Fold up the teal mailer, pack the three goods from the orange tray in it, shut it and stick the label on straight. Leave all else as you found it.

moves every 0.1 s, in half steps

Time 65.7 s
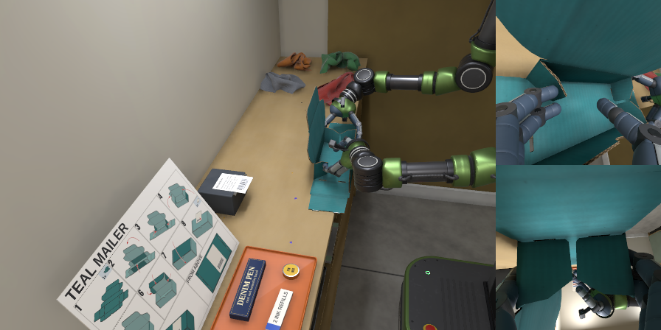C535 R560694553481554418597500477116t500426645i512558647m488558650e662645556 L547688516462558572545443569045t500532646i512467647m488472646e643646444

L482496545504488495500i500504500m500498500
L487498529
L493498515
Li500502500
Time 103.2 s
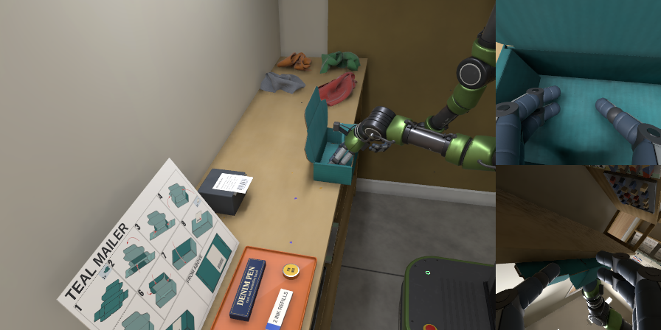C535 R589713576414500448543555428045t500469646i512530647m488530647e666645560 L547698522440579509528511595043t500530645i512470646m488471647e641646445

R472470509500500500500
R488454503
R493444497 Lt500508502m500497500
R482452492498500499500
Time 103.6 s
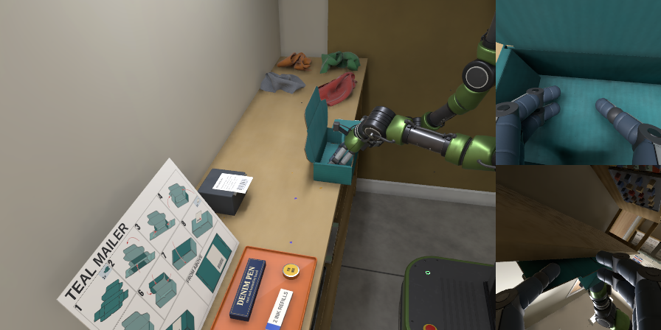C535 R585707577415500448543555429045t500469646i512530647m488530647e671646553 L547698522440579508528511595043t500530645i512470646m488470647e641646445

R465464486 Lt500509502
R454474486499500497500 Lm500499500
R456472487500502496500 Lm500501500
R467464490506500496500 Lt500509502
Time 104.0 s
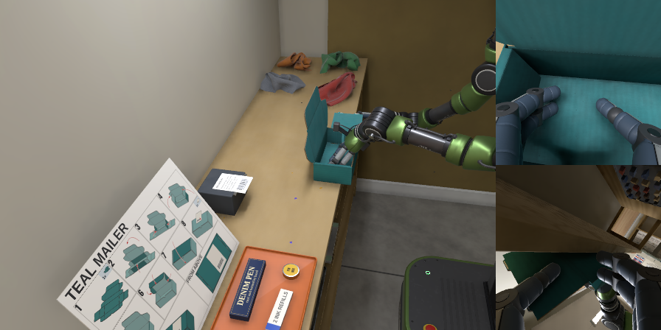C535 R579701574415501448544554428045t500469645i512530647m488530647e674646549 L547698522440579509528511595044t500530645i512470646m488468647e641646444

R481458489518498499500
R489456486531494505500 Lm500502500
R491460485538492508500t500499500 Lt500510502
R492464483543488513500 Lm500501500
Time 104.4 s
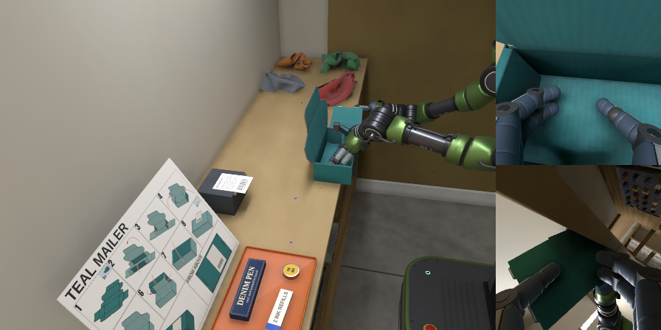C535 R576694572416508447545564438045t500469645i512530647m488531647e678646545 L547698522440579509528511595044t500531645i512470646m488469647e641646444

R492468483543488513500
R492472483542486514500
R491474481542484514500
R491476481541482516500
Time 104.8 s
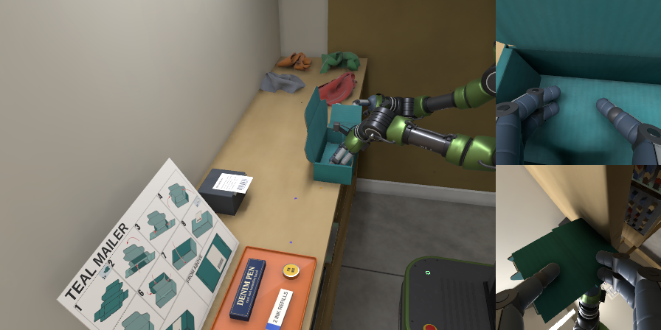C535 R575689569419516443544581461045t500468645i512530647m488531647e679646545 L547698522440579509528511595044t500531646i512470646m488469647e641646444

R489478480540482518500
R489480480539480520500
R489482480539480520500 Lt500510501
R490484478537478519500
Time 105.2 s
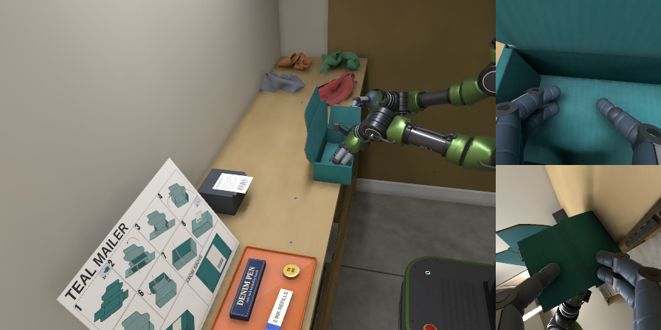C535 R573685565424522439537592487045t500468645i512530647m488531647e677646547 L547698522440579509528511595044t500531645i512470646m488469647e641646444

R490488478537478519500 Lt500511501
R487488479537478521500 Lt500511502
R488490482536478523500
R488492482534478522500
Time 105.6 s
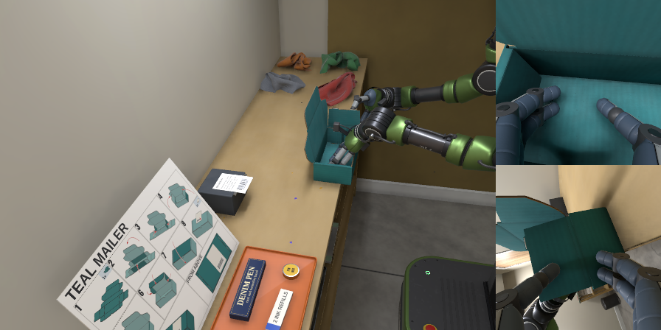C535 R571683562429527435525596512045t500468645i512530647m488531647e673646550 L547698522440579509528511595044t500531645i512470646m488470647e641646444

R488494482533478524500
R488496484533478524500
R488500488531480523500
R488506492531480523500
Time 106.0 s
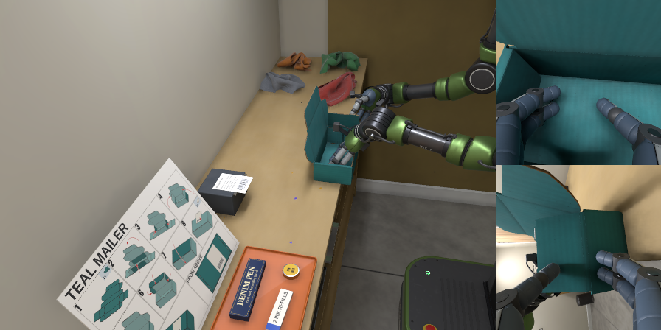C535 R569682559433531432509594534045t500468645i512530647m488531647e669646553 L547698522440579509528511595044t500531645i512470646m488470647e641646444

R490508493530480522500
R488510492530482520500
R489510491532486512500t500501500
R488512488533492504500 Lt500512502
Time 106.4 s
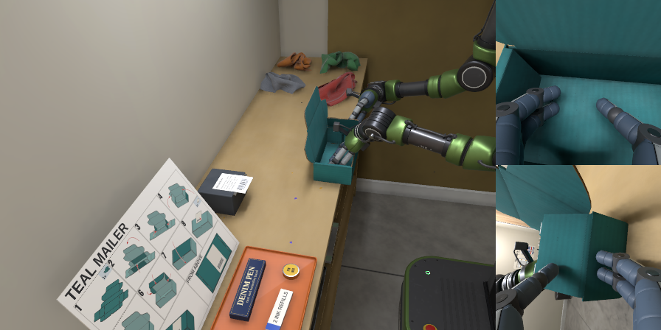C535 R568684558436535431494586550046t500467646i512530647m488530646e665646557 L547698522440579509528511595044t500531645i512470646m488470647e641646444

R487512485537498497500t500502500
R488512484538504493500
R490512483539506491500t500503500
R495512482539508491500
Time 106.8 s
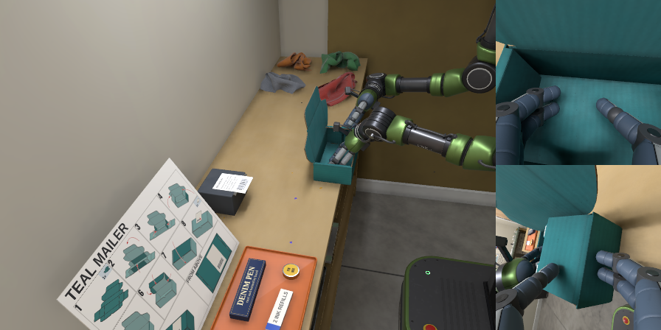C535 R566686556438552441496573568046t500468646i512530647m488531646e668646554 L547698522440579509528511595044t500531646i512470646m488470647e641646444

R497510483541508492500
R498512484540508494500
R500512485541508496500 Lt500513501
R502512486540508498500m500498500
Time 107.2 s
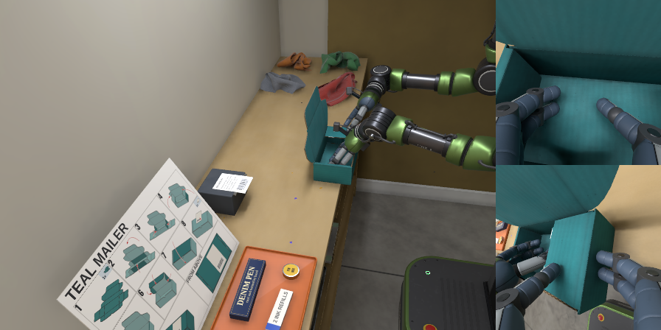C535 R566688554438566459501554584045t500470646i512530647m488532647e674646549 L547698522440579509528511595044t500531646i512470646m488470647e641646444

R502514486539510500500
R502514486537512501500
R502514486537516501500t500499500
R499514487535520500500m500497500
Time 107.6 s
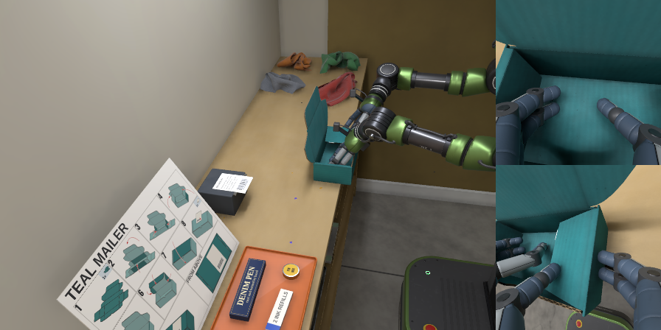C535 R566690552435574479507533594045t500470646i512532647m488532647e682646546 L547698522440579509528511595045t500532645i512470646m488470647e641646444

R499516488534522502500 Lt500512502
R498512490527520503500i500498499
Ri500497499m500496500 Lm500499500
hold
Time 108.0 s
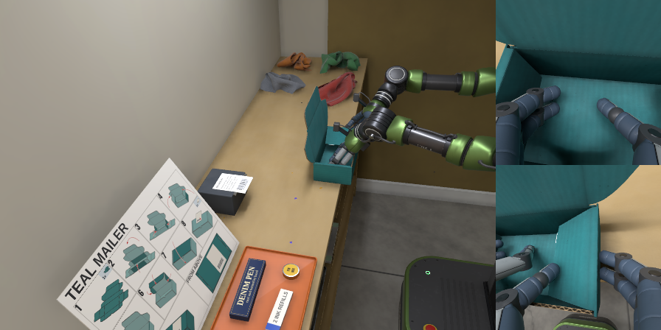C535 R566692551433575500517516597047t500469645i512533647m488532647e688645546 L547698522440579509528511595045t500532645i512470646m488470647e641646444

hold
Ri500496499m500495499
Ri500495499m500494499
R500504500501504498500t500512497i500490498m500489498
